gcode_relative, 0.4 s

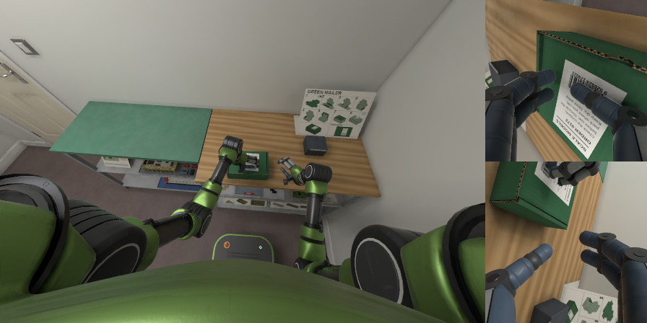R 500 -170 975, 69 49 -53, 43 31 85, 30, tips 0 -24 145, 12 23 147, -12 23 146. L 532 -31 898, 8 -70 -71, -7 71 -70, 16, tips 0 13 142, 12 -20 147, -12 -20 147. Base. Camera 96 5 1702, 50 3 -87, 7 -100 0

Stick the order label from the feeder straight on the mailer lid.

T1 G91 G1 X-0.4 Y-0.1 Z0.1 A0.0 B0.0 C0.0 S29.9
T2 G91 G1 X-0.5 Y0.5 Z3.3 A0.1 B0.2 C-0.1 S46.3
T2 M100 (thumb) 0.0 7.3 0.3
